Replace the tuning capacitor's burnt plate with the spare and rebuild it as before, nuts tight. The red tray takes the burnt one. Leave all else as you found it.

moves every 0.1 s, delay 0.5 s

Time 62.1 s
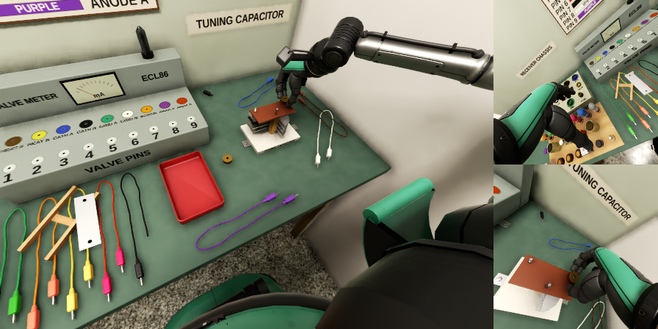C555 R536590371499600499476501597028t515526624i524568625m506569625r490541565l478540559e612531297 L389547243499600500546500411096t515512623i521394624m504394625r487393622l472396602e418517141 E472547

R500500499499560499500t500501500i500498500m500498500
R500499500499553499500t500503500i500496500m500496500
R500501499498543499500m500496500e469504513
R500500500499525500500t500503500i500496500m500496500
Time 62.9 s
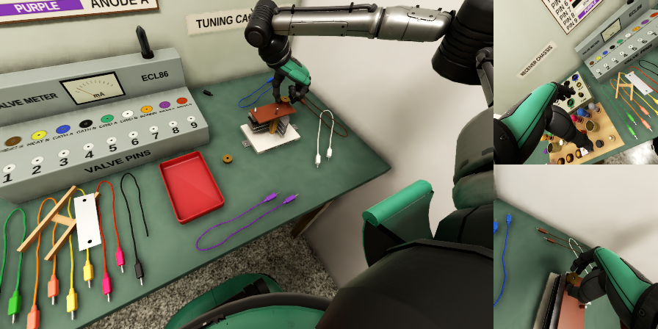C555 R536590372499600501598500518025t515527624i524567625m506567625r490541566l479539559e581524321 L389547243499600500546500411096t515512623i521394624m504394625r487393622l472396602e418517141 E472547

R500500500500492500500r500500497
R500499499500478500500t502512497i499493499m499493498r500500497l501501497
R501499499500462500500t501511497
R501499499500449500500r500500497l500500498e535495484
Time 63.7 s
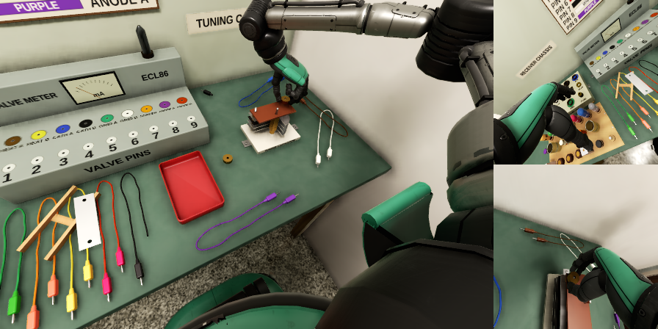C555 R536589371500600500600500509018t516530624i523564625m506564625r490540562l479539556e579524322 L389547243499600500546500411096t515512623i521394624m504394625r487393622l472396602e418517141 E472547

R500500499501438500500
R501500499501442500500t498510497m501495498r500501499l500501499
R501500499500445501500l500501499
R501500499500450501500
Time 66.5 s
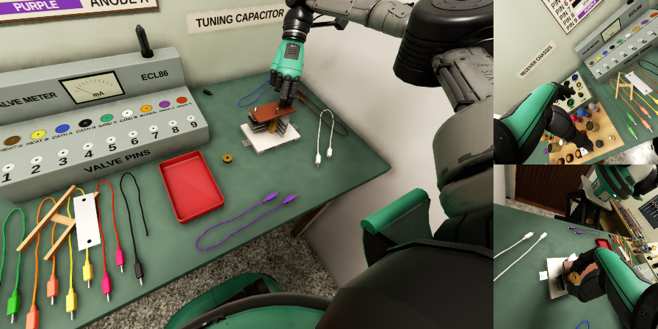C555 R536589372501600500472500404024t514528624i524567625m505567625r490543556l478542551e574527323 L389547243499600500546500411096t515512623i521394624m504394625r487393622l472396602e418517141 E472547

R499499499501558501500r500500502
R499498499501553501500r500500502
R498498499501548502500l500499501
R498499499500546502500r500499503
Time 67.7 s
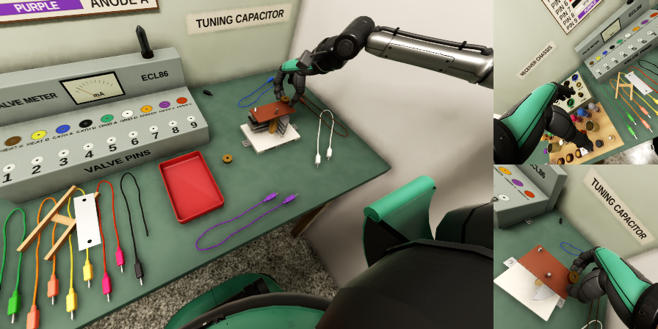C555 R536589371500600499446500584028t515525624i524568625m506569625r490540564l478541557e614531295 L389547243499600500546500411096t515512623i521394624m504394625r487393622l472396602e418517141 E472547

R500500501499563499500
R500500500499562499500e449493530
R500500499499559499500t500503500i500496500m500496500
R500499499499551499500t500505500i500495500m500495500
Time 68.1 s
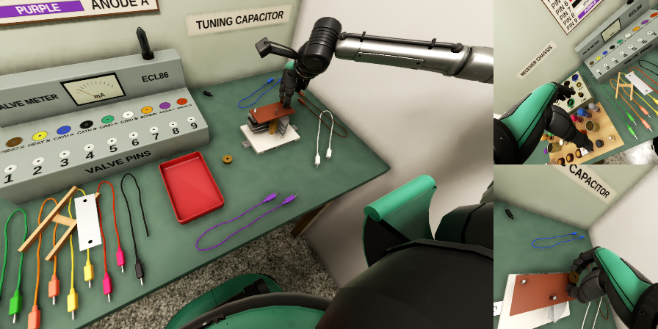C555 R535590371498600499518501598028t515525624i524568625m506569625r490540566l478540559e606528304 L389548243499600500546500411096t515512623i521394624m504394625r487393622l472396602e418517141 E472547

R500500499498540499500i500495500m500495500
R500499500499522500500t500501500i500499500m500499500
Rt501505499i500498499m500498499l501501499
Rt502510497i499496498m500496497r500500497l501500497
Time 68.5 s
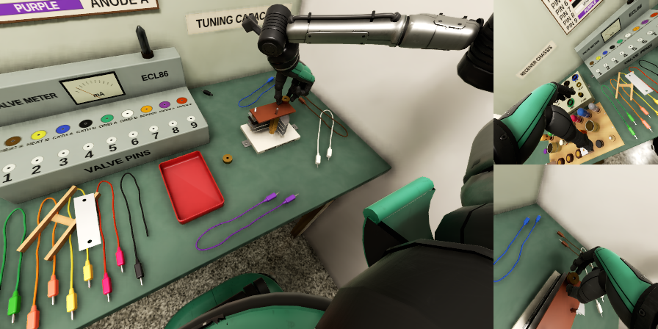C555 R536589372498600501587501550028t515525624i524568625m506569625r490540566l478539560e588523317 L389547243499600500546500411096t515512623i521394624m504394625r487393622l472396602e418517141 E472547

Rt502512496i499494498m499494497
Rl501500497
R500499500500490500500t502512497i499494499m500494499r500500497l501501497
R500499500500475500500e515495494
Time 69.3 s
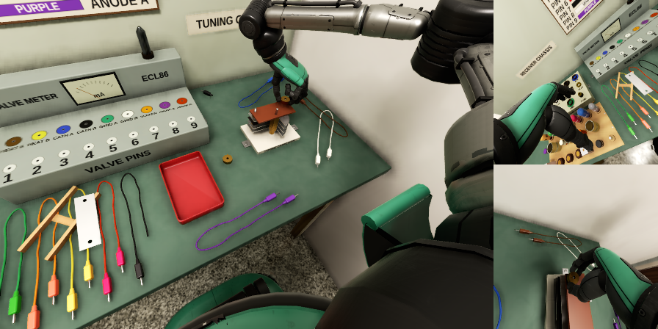C555 R536590372500600500600500496018t515530624i524564625m506564624r491540563l479539557e577525322 L389548243499600500546500411096t515512623i521394624m504394625r487393622l472396602e418517141 E472547

R500499499501437500500
R500500499500437501500
R500500499500439501500t499511497i499493498r500501499l500501499
R500499499500442500500
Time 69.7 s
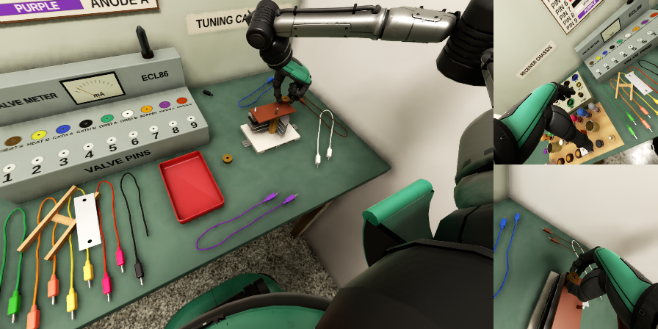C555 R536589371500600500589500545018t516530624i524564625m506563625r490540560l479540554e586523318 L389547243499600500546500411096t515512623i521394624m504394625r487393622l472396602e418517141 E472547

R500499499501446500500
R500500499500451501500r500502499
R501500500500454501500
R501500500500455501500
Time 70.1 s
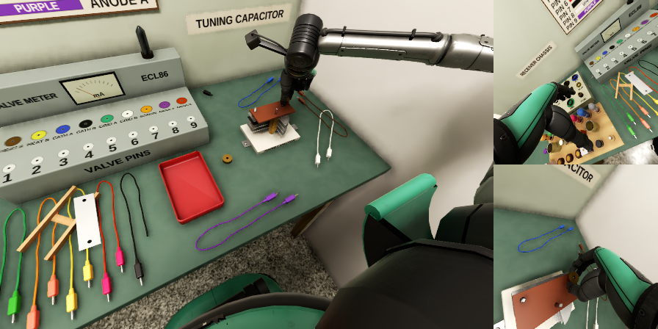C555 R536589371500600499524501597018t516530624i524564625m506563625r490541557l479541552e605527305 L389547243499600500546500411096t515512623i521394624m504394625r487393622l472396602e418517141 E472547

R501500500500455501500
R501500500499455500500e488492518
R501500500499451500500
R501500500500446500500
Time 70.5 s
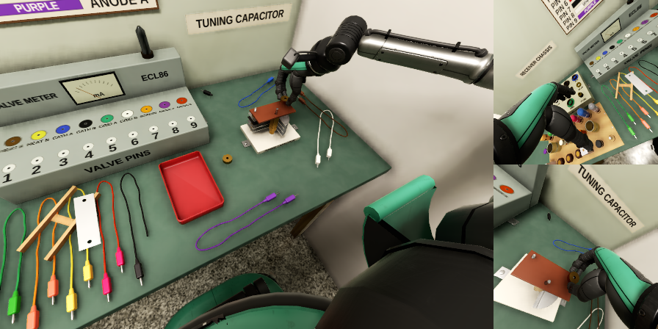C555 R536589371500600500450500587018t515530624i524563625m506564625r490542556l478541551e613531295 L389547243499600500546500411096t515512623i521394624m504394625r487393622l472396602e418517141 E472547

R501500500500442500500
R500500500500439499500
R500500500500437499500
R500500500500436500500
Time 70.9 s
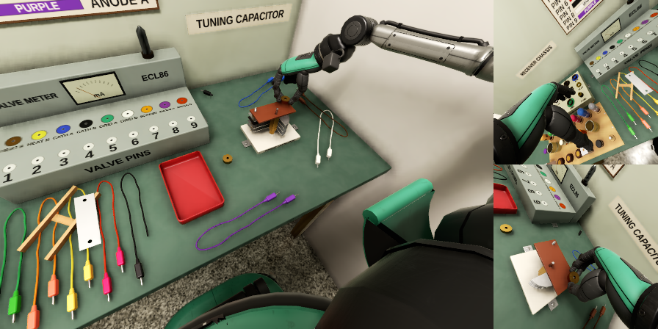C555 R536589371500600500409500541018t515530624i524563625m506564625r490543556l478542551e611530298 L389547243499600500546500411096t515512623i521394624m504394625r487393622l472396602e418517141 E472547

R500500500500437500500e442499528
R500500500500438499500t500510497
R500499500500444498500t500505499i500497499m500498499e455495514
R500499500500453499500t500501500i500501500m500501500
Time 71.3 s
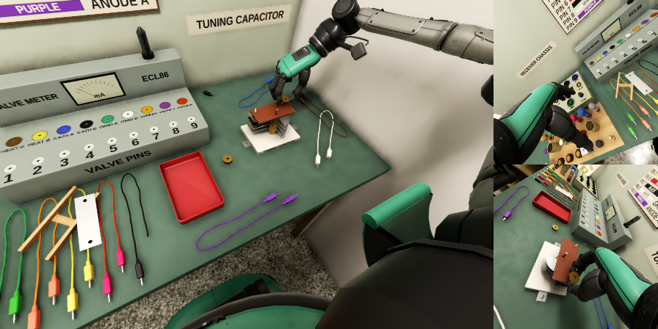C555 R536589372500600500406500465018t515531624i524564625m506564625r490543556l478542551e597528312 L389548243499600500546500411096t515512623i521394624m504394625r487393622l472396602e418517141 E472547

R501499500500478499500t500499500i500502500m500502500
R501500500500509499500i500502500m500502500
R502500500500536500500t500498500i500502500m500503500e520500495
R502500500500551500500t500498500i500503500m500503500
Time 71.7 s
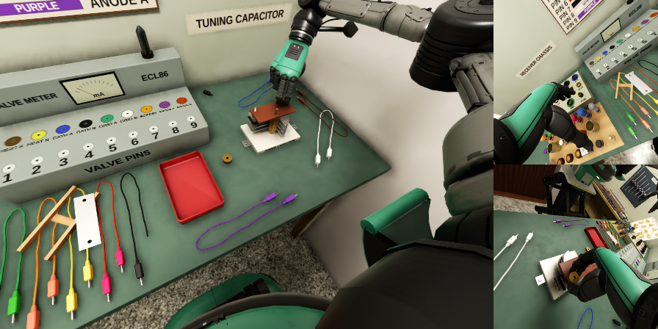C555 R536589372499600500467500406018t514530624i524563625m506563625r490543556l478542551e576528323 L389547243499600500546500411096t515512623i521394624m504394625r487393622l472396602e418517141 E472547

R501499499500559500500
R501500499500563500500i500502500r500499501l500499501e557499476
R501499499501564501500t500499500r500499502l501498503
R500499499501564501500r500498506l501498505
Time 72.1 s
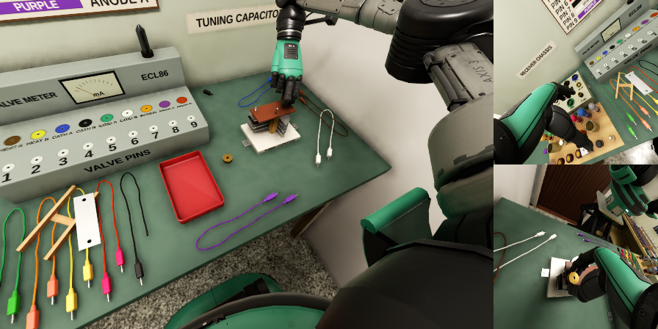C555 R536589372500600500499500400022t515528624i524565625m506565625r490543556l478542551e569527325 L389547243499600500546500411096t515512623i521394624m504394625r487393622l472396602e418517141 E472547

R500499499500563502500m500501500r500499504
R499498499500561502500t500499500r500497504
R499498499501556502500r500498503l500500502
R498498499501551501500r500499503
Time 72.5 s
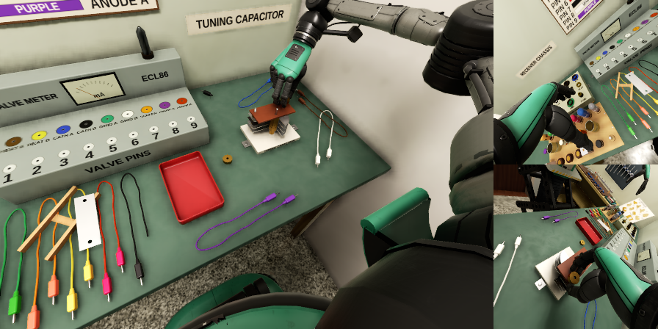C555 R536589372501600500430501428026t515526624i524568625m506568625r490543556l478541551e585527319 L389548243499600500546500411096t515512623i521394624m504394625r487393622l472396602e418517141 E472547

R498499499501547501500l500500502
R498499499501545501500r500500502l500500502
R499499499501545501500r500500502
R500499500500546500500
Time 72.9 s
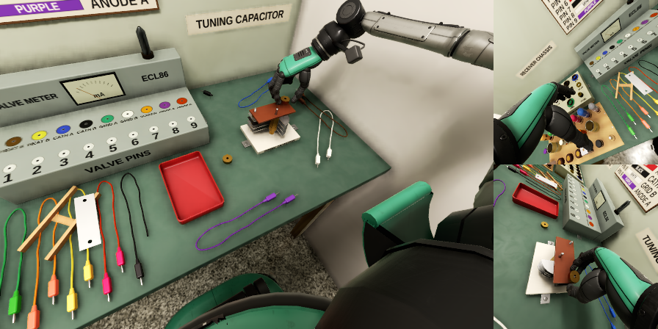C555 R536590371501600498400501506028t515526624i524568625m506569625r490541561l479539556e606529305 L389547243499600500546500411096t515512623i521394624m504394625r487393622l472396602e418517141 E472547

R499499500500549500500r500501501
R499500501500552500500e485490520 Le500501500
R499500501500556500500
R500498502500560499500
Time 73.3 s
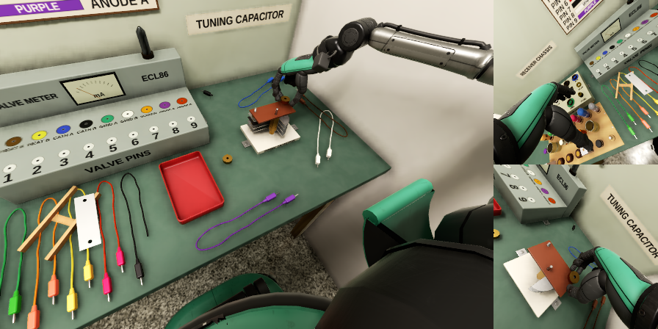C555 R536589371500600499426500567028t514525624i524568625m506569625r491539564l479539558e613531296 L389547243499600500546500411096t515512623i521394624m504394625r487393622l472396602e418517141 E472547

R500500500499563499500
R500500501499564499500e451484538
R500501501499563499500
R500499501499562499500
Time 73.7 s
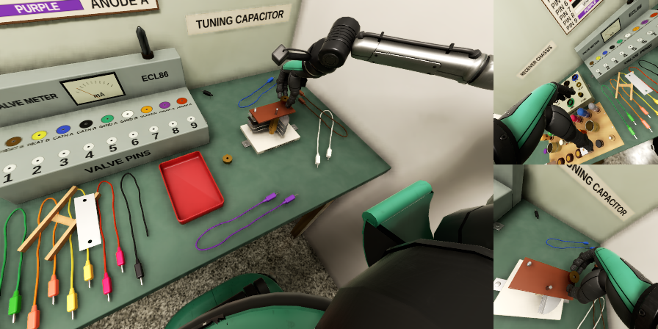C555 R536590371499600499484501599028t514525624i524568625m506569625r491540566l479539559e611530298 L389547243499600500546500411096t515512623i521394624m504394625r487393622l472396602e418517141 E472547

R500500499499557499500t501504500i500495500m500496500
R500500499499549499500e465501515
R500500499499534500500i500495500m500496500
R500499500499517500500t500499500i499500500m500499500
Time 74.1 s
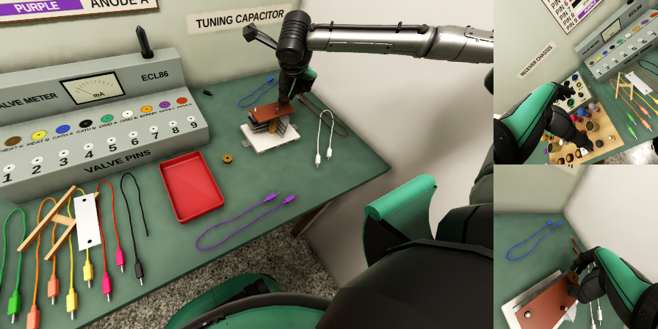C555 R536589371498600500563501578028t514525624i524568625m506569625r491540566l479539559e596524312 L389547243499600500546500411096t515512623i521394624m504394625r487393622l472396602e418517141 E472547

Rt500503499i499498499r499500499
Rt501508498i499496499m500497499r500500497l500500497
Rt501505499i500498499m500499499l501500497
R500500499500497500500i500497499r500500497
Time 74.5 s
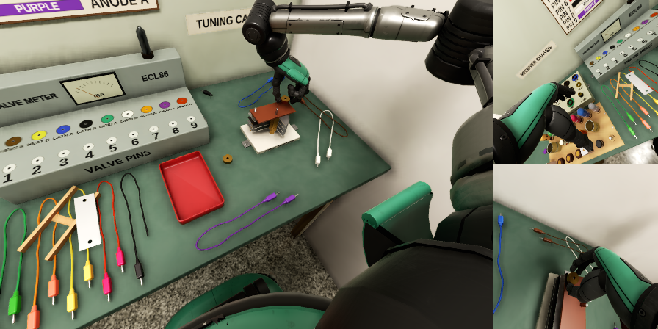C555 R536589371500600501599500511023t515528624i524565625m506566625r491540566l479539559e579524321 L389547243499600500546500411096t515512623i521394624m504394625r487393622l472396602e418517141 E472547

R500500499500485500500t500506499m500499500r500500497l501501498
R500499500500470500500t500507498i499496499m500497499l500500498
R500499499500455500500i499495499r500500497l500500498
R501499499501445500500t500507498r500500497l500500498e539496481
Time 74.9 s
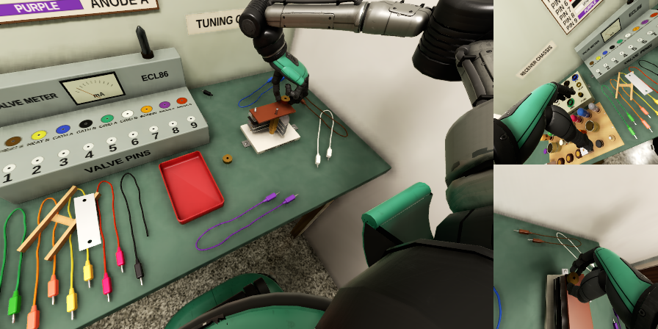C555 R536589372500600500600500495020t515528624i523564625m506565625r490540565l478539558e576524322 L389547243499600500546500411096t515512623i521394624m504394625r487393622l472396602e418517141 E472547

R501500499501439500500t500508498i499494499m500497499l500501498
R500499499500438500500t500510498m500496499r500501498l500501498
R500500499500437500500t500511497i499493498
R500500499500437501500i499492498m500495499r499501498l500501499
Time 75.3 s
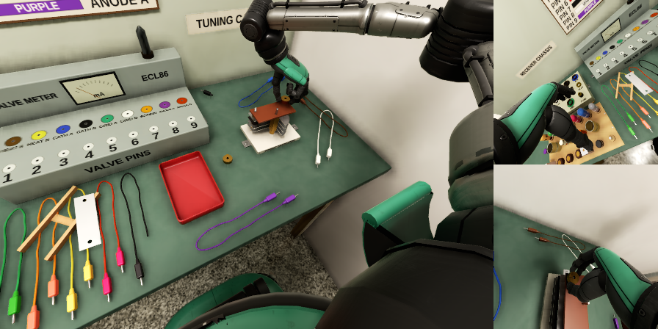C555 R536589371500600500599500515019t516530624i524564625m506564624r490540561l479540555e580523321 L389547243499600500546500411096t515512623i521394624m504394625r487393622l472396602e418517141 E472547

R501500499501440501500l500501499
R501500499501443501500r499501499
R501500499500447501500
R501500500500452501500
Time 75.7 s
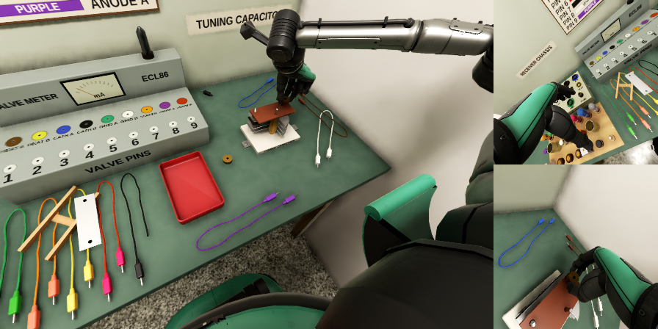C555 R536589371500600500558500582018t516530623i523564625m506564624r491540558l479540553e597524312 L389548243499600500546500411096t515512623i521394624m504394625r487393622l472396602e418517141 E472547

R501500500500455501500t499509498m500494498r500502499
R501500500500455501500
R501500500500455501500
R501500500499454500500
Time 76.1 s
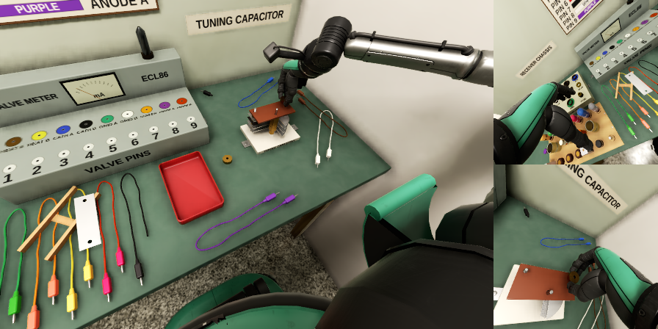C555 R536589371500600500478500597018t516531623i524564626m506564625r490541557l478541551e611530298 L389548243499600500546500411096t515512623i521394624m504394625r487393622l472396602e418517141 E472547

R501500501499450500500
R501500501499445500500
R501500501499441500500e459493538
R501500500499438500500
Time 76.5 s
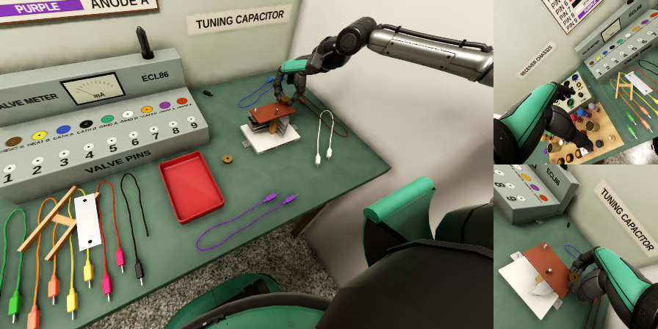C555 R536589371500600500423500564018t515530624i524563626m506564625r490543556l478542551e613531296 L389548243499600500546500411096t515512623i521394624m504394625r487393622l472396602e418517141 E472547

R501500501500437500500
R500500500500437500500e443501532
R500500500500438499500t501509498i499493498m500495498e442496526
R500500500500439499500t501508498i499495498m500496498
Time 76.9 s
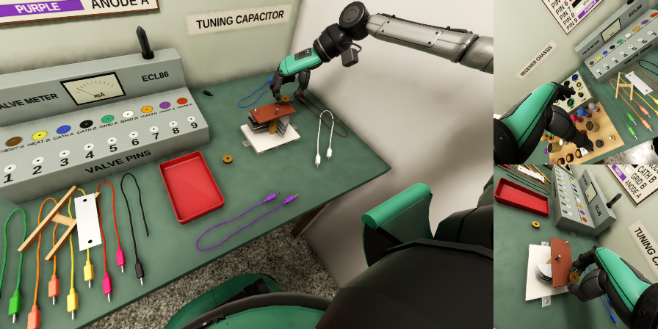C555 R536589371500600500400500500018t515531624i524563626m506564625r490543556l478542551e605529305 L389548243499600500546500411096t515512623i521394624m504394625r487393622l472396602e418517141 E472547

R500499500500446499500t501503499i500498499m500499499
R500500500500458499500t500500499i500501500m500501500
R500500500500487499500t500499500i500502501m500502501e490496502
R500500500500518499500i500502500m500502500
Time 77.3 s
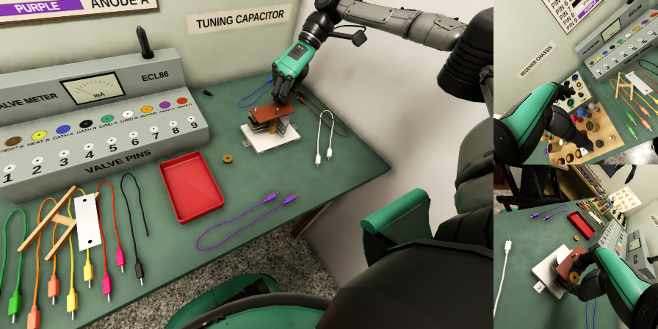C555 R536589372499600500435500424018t514530624i524563625m506564625r490543556l478542551e585528319 L389547243499600500546500411096t515512623i521394624m504394625r487393622l472396602e418517141 E472547

R501500500500542500500t499499500i500503500m500503500
R501500500500554501500t500498500i500503500m500503500
R501499500500561501500e551499482
R501499499500564501500i500502500r500499502l500499502
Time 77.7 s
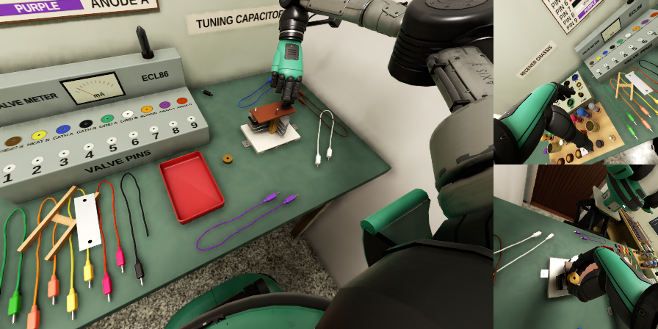C555 R536589372499600500503500400020t515529624i524563625m506564625r490543556l478542551e569528325 L389548243499600500546500411096t515512623i521394624m504394625r487393622l472396602e418517141 E472547

R500499499500564501500r500500504l500499503
R500498499500564501500t501499500r500499504l501497504e556502462
R500498499500562502500r500497504l501499505
R499499499501560502500r500497504
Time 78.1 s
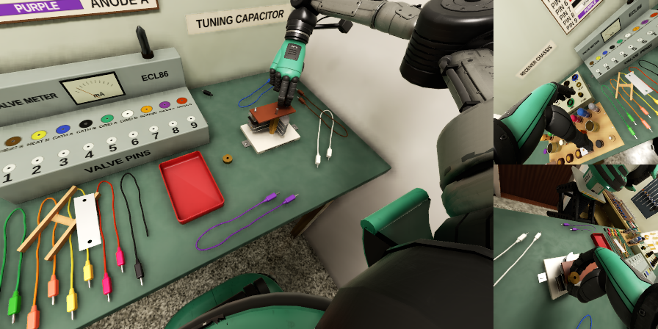C555 R536589372501600500461500408025t514527624i524567626m506567625r490543556l478542551e577528323 L389547243499600500546500411096t515512623i521394624m504394625r487393622l472396602e418517141 E472547

R499499499501555502500r500499504
R498498499501550501500r500501503l500500502
R498498499501546501500r500500502
R498498499501545501500r500500502
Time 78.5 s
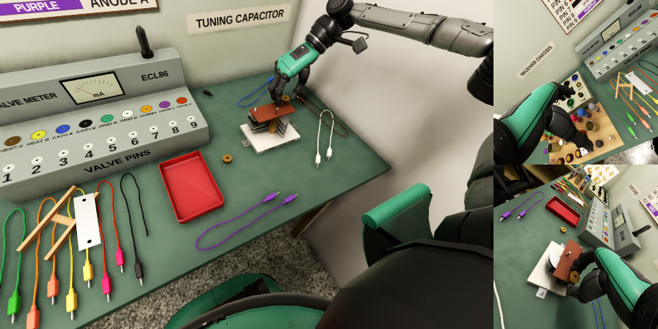C555 R536589371502600499404501471027t515526624i524569626m506568625r490543559l478540554e598527311 L389547243499600500546500411096t515512623i521394624m504394625r487393622l472396602e418517141 E472547

R499499500500545501500l501500501
R499499500500546500500
R499500500500549500500e490494514
R499500501500553500500
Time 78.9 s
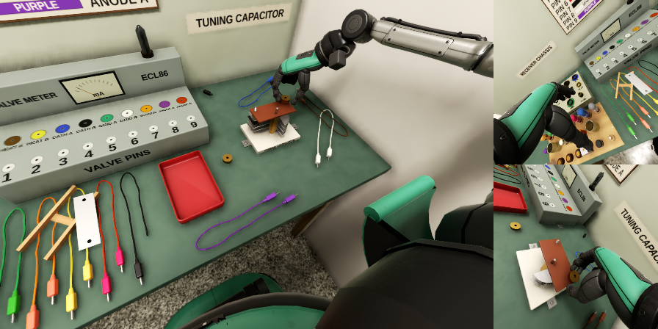C555 R536589371500600499411501546028t515525624i524569626m506569625r490540564l479540558e612530298 L389547243499600500546500411096t515512623i521394624m504394625r487393622l472396602e418517141 E472547

R499499501500558500500e473484532
R500500501500561499500
R500499502500563499500
R500500501499564499500e450486537
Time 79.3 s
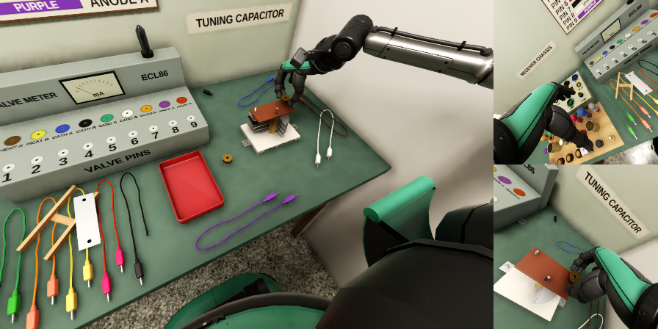C555 R536589371500600499455501589028t515525624i524569626m506569625r490540566l479539559e613531295 L389547243499600500546500411096t515512623i521394624m504394625r487393622l472396602e418517141 E472547

R500500500499563499500
R500499500499562499500i500498500m500499500
R500500499499555499500t500504500i500494500m500495500e458500520
R499500500499545499500
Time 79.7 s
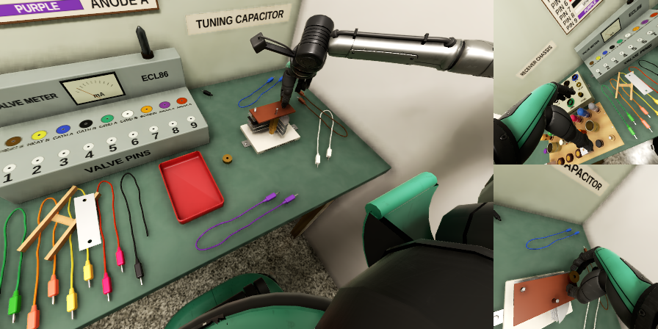C555 R536589371498600500530500595028t515525624i524569626m506569625r490540566l479539560e604526306 L389547243499600500546500411096t515512623i521394624m504394625r487393622l472396602e418517141 E472547

R500499500499528500500m500496500
R500500500499512500500t500501500m501500500
Rt500503499i499497499m500498499r500500499
R500500499500500500500t501509498i499495498m500496498r500500497l500500497
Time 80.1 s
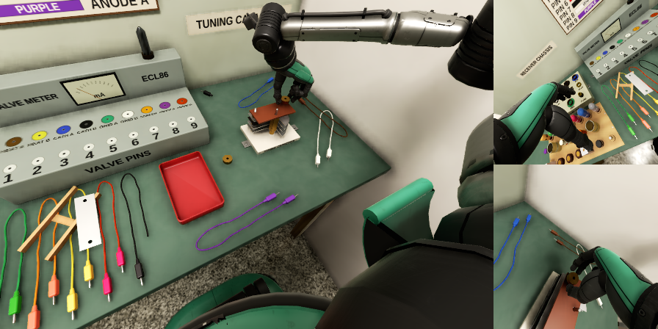C555 R536589372499600501592501539028t515525624i524568626m506568625r490540566l479539560e585524319 L389548243499600500546500411096t515512623i521394624m504394625r487393622l472396602e418517141 E472547

Rt501513497i499493498m500494498
Rr500500497
R500499499500494500500i499493498m500494498r500500497l501500498
R500499500500481500500l501501498
